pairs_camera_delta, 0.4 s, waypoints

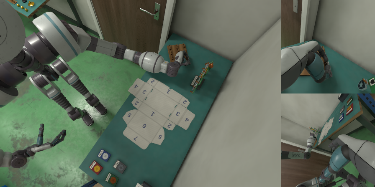R -590 241 1084, 25 -90 35, 93 32 16, 119, tips 21 -14 152, 30 130 154, 6 130 155. L 387 -279 1308, 77 3 64, 21 93 -30, 6, tips 24 -39 133, 26 -77 135, 9 -54 93. Base. Camera 1183, 0 -34 -94

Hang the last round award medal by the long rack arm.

R: thumb thumb_x=+0 thumb_y=+0 thumb_z=+0 index index_x=+0 index_y=+0 index_z=+0 middle middle_x=+0 middle_y=+0 middle_z=+0 | L: position x=+0 y=+0 z=+0 grip=-5 thumb thumb_x=+0 thumb_y=-4 thumb_z=+0 index index_x=+1 index_y=+6 index_z=+0 middle middle_x=+0 middle_y=+0 middle_z=+0 | base forward=+0 left=+0 turn_left=+0.0
